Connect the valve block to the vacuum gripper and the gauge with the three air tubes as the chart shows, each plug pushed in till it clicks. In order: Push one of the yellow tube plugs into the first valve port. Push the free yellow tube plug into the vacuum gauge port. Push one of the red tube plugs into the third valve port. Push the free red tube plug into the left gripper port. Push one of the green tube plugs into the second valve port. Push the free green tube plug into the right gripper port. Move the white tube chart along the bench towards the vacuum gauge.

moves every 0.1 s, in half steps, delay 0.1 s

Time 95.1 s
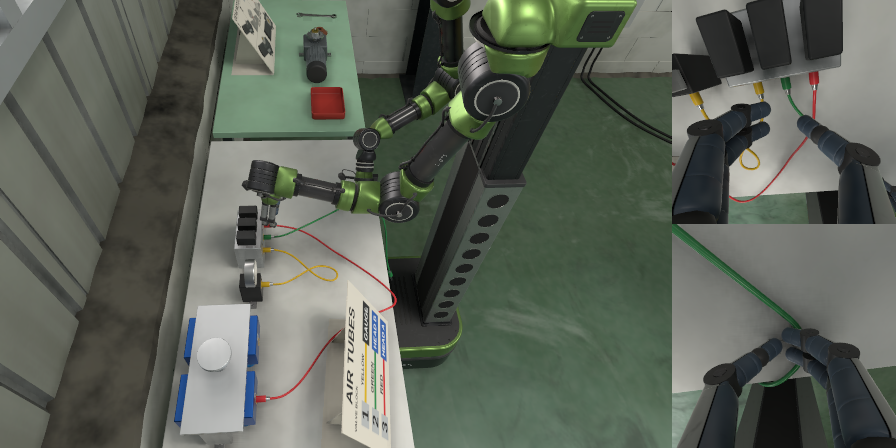C553 R531797503500600499503501600000t500490646i512506646m488508646e603710559 L462760453494600495522506597027t500522645i512478646m488478647e548712433

R449502576502508501500i500508502
R447502575503508499500i500509503
R445502574503508499500i500511504m500503501
R442502571503510499500i500513505
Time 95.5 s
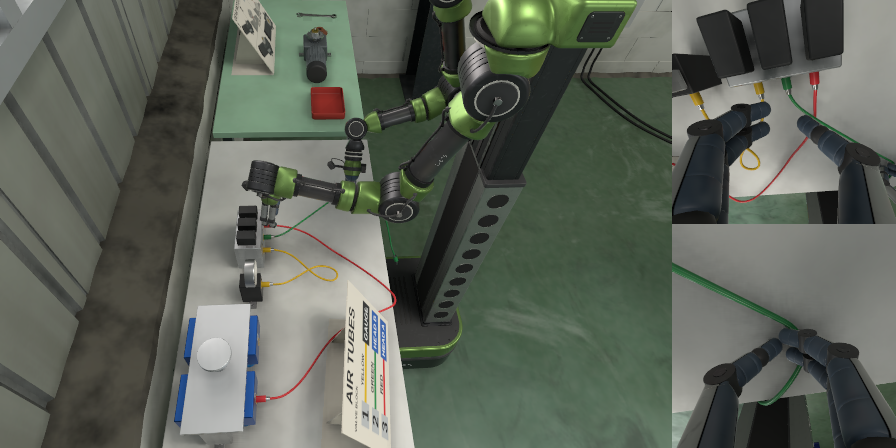C553 R522797515499600499507501600000t500490646i512503644m488509647e604711548 L462760453494600495522506597027t500522645i512478646m488478647e548712433

R441502569503510499500i500516506m500504501
R436502565503510499500i500518506
R431502561503510499500i500520506
R425502553503510499500i500521506
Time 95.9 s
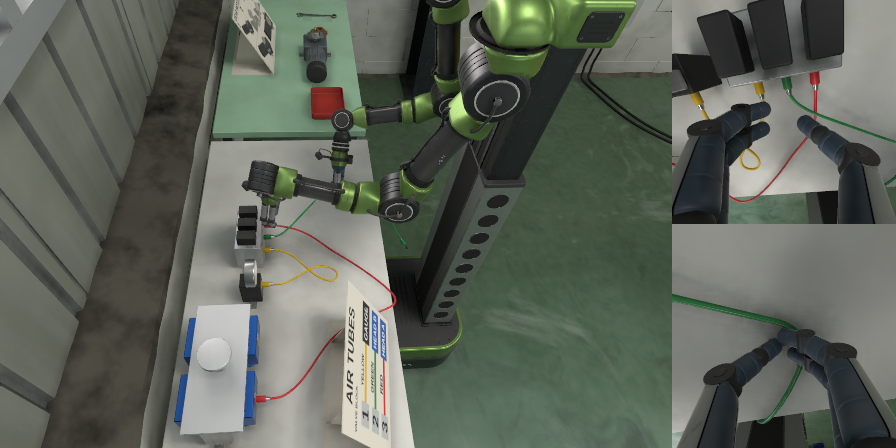C553 R511797525500600499511501599000t500490646i512502644m488510647e597714541 L462760453494600495522506597027t500522645i512478646m488478647e548712433

R423502548503510499500i500523507m500502500
R418502542503510499500i500525507
R415500539502510501500i500523507m500499500
R414500534502510501500i500524507m500498500
